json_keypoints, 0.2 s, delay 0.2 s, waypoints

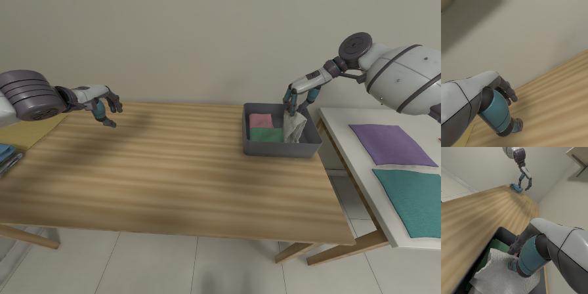R 768 -298 984, 1 6 -100, 5 100 6, 4, tips 21 39 153, 34 63 155, 5 64 156. L 698 388 1014, 26 0 -97, -97 -4 -26, 44, tips 21 -26 153, 30 -90 154, 6 -91 154. Base. Head 0 49. Camera 212 0 1394, 66 0 -75, 0 -100 0
{"right": {"points": [767.4, -305.0, 1104.1, 767.8, -309.8, 983.6, 769.1, -286.0, 985.0], "thumb": [20.9, 39.0, 153.5], "index": [33.6, 62.7, 155.0], "middle": [5.2, 63.9, 156.4]}, "left": {"points": [667.2, 387.1, 1129.8, 667.0, 386.5, 1005.5, 729.3, 388.9, 1022.1], "thumb": [21.2, -25.7, 152.9], "index": [29.8, -90.4, 154.2], "middle": [5.8, -90.7, 154.1]}, "base": [0.0, 0.0, 0.000], "head": [-0.001, 0.851]}

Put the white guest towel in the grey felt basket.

{"right": {"points": [767.4, -298.9, 1099.0, 767.9, -302.1, 978.6, 769.0, -281.4, 979.9], "thumb": [24.6, 68.7, 143.1], "index": [28.2, 43.4, 146.1], "middle": [6.4, 51.8, 149.0]}, "left": {"points": [667.3, 386.6, 1130.0, 667.0, 386.0, 1005.7, 729.4, 388.3, 1022.4], "thumb": [21.4, -25.4, 153.0]}, "base": [-0.1, -0.2, 0.000], "head": [-0.010, 0.850]}
